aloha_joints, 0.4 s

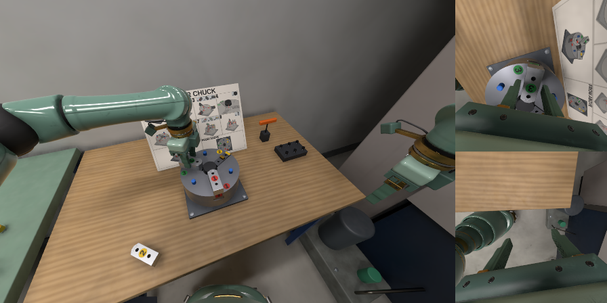R joints 116 87 -104 128 -124 114 -28, 350 -384 197, 0 0 -100, 52 -86 0, 80. L joints 98 33 -96 98 121 -100 -3, 494 133 141, 0 -2 -100, 99 -17 1, 42. Torso joints 320. Base. Camera 153 1 537, 69 1 -72, 1 -100 0
[1.714, 0.571, -1.675, 1.712, 2.107, -1.747, -0.058, 0.38, 2.026, 1.515, -1.808, 2.233, -2.159, 1.989, -0.481, 0.73, 0.320, 0.000, 0.000, 0.000]

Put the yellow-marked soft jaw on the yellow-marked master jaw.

[1.813, 0.792, -1.685, 1.966, 2.203, -1.811, -0.002, 0.38, 2.026, 1.515, -1.808, 2.232, -2.159, 1.988, -0.481, 0.73, 0.320, 0.000, 0.000, 0.000]
